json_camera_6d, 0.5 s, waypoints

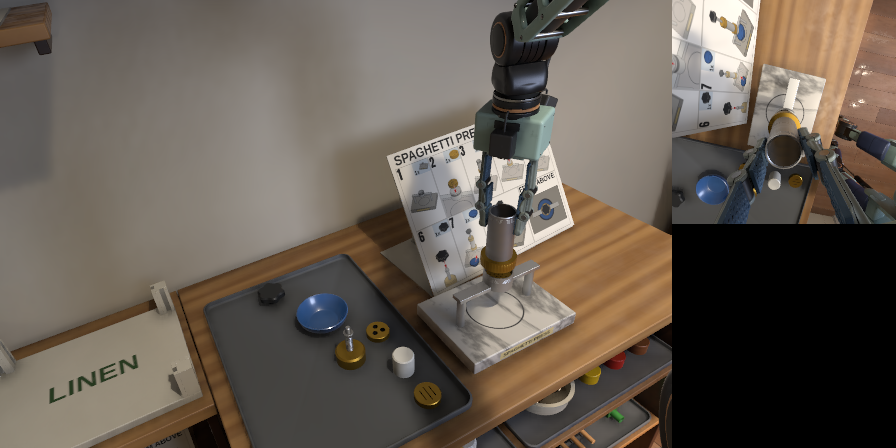R 271 -12 775, 10 82 56, 81 26 -53, 43. Base. Camera 679, -10 -83 -55
{"arm": {"position": [0.271, -0.012, 0.775], "rotation": [0.578, -0.507, 0.640, 0.810, 0.260, -0.525], "gripper": 0.043}, "base": [0.000, 0.000, 0.000]}

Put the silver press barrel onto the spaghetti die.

{"arm": {"position": [0.274, -0.012, 0.776], "rotation": [0.578, -0.512, 0.636, 0.810, 0.259, -0.527], "gripper": 0.034}, "base": [-0.001, 0.000, -0.001]}
